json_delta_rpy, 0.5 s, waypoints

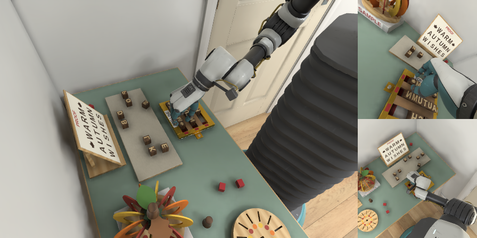R 347 -352 44, 1 -1 -100, 94 -35 1, 15, tips 15 27 124, 15 67 126, 6 45 69, -10 41 61, -22 40 55. Base. Camera 707 -90 597, -50 -38 -78, -68 73 8

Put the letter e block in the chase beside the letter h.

{"arm": {"position": {"x": 92.2, "y": 20.3, "z": 21.3}, "rotation": {"roll": 0.4, "pitch": 0.7, "yaw": -2.8}, "thumb": {"thumb_x": 0.2, "thumb_y": 0.2, "thumb_z": -0.1}, "index": {"index_x": -0.6, "index_y": 0.2, "index_z": 0.0}, "middle": {"middle_x": 0.1, "middle_y": -0.4, "middle_z": 3.0}, "ring": {"ring_x": 0.0, "ring_y": -0.3, "ring_z": 3.8}, "little": {"little_x": 1.1, "little_y": -1.1, "little_z": 4.6}}, "base": {"forward": 0.1, "left": 0.1, "turn_left": 0.0}}
